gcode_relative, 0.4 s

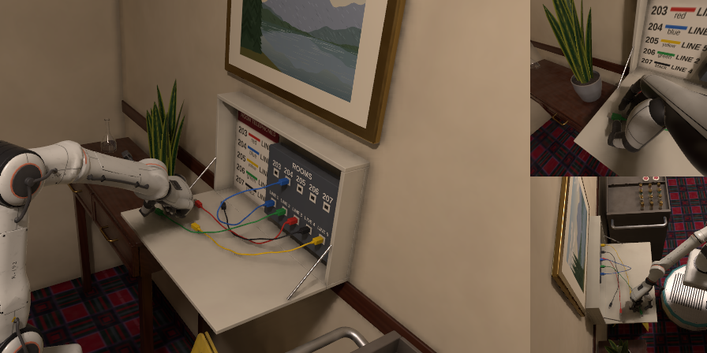R 399 529 22, -29 46 -84, 85 52 -1, 14, tips 24 42 155, 24 93 157, 9 62 105, -14 57 94, -30 55 84. Base. Camera 298 -845 821, 27 86 -44, 96 -26 7

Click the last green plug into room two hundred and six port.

G91 G1 X5.0 Y6.1 Z-15.2 A0.3 B0.0 C0.6 S9.7
M100 (thumb) 0.4 0.4 -0.4
M100 (index) 1.6 -6.6 0.2
